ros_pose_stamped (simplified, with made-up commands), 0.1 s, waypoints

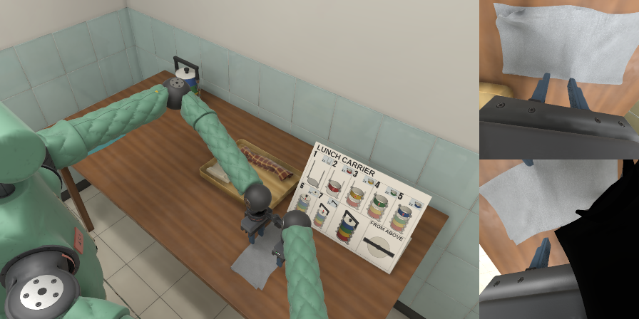R 718 -181 833, -4 11 -99, 95 32 0, 36. L 683 -53 822, 0 0 -100, -95 -32 0, 36. Base. Camera 275 -745 1931, 33 66 -68, 89 -45 -1
right_pose: {position: {x: 0.7182, y: -0.1813, z: 0.8328}, orientation: {x: -0.582, y: -0.811, z: -0.034, w: 0.050}}
right_gripper: {position: 0.0361}
left_pose: {position: {x: 0.6829, y: -0.0529, z: 0.8219}, orientation: {x: -0.811, y: 0.585, z: 0.000, w: 0.003}}
left_gripper: {position: 0.0356}
base: {forward: 0.0000, left: 0.0000, turn_left: 0.000}

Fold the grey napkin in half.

right_pose: {position: {x: 0.7216, y: -0.1679, z: 0.8198}, orientation: {x: -0.563, y: -0.824, z: -0.034, w: 0.051}}
left_pose: {position: {x: 0.6780, y: -0.0591, z: 0.8081}, orientation: {x: -0.826, y: 0.563, z: 0.001, w: 0.003}}
base: {forward: 0.0001, left: -0.0001, turn_left: -0.001}
